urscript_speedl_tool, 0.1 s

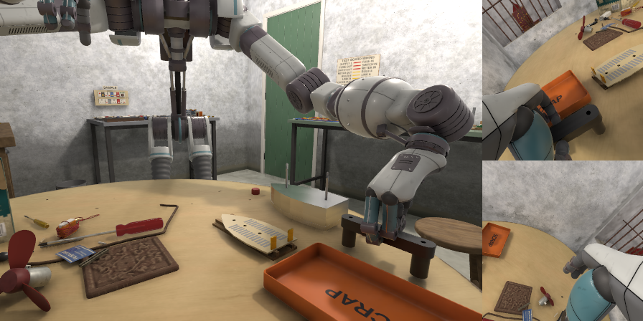R -310 -131 562, 0 100 0, 25 0 -97, 119, tips 21 -14 152, 30 130 154, 6 130 155. L 257 246 462, -1 100 1, 76 0 65, 12, tips 24 -35 133, 26 -79 135, 9 -56 78. Base. Camera 291, 0 21 98, 100 0 0

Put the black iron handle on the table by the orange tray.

speedl(in_tool([0.000, 0.000, 0.000, 0.00, 0.00, 0.00]), a=5) # right
rq_move(0) # right
set_thumb([0.000, 0.000, 0.000]) # right
set_index([0.000, 0.000, 0.000]) # right
set_middle([0.000, 0.000, 0.000]) # right
speedl(in_tool([-0.001, -0.002, 0.014, 0.00, 0.00, 0.00]), a=5) # left
rq_move(227) # left
set_thumb([0.000, 0.000, 0.000]) # left
set_index([0.000, 0.000, 0.000]) # left
set_middle([0.000, 0.000, 0.000]) # left
set_base([0.000, 0.000, 0.00])
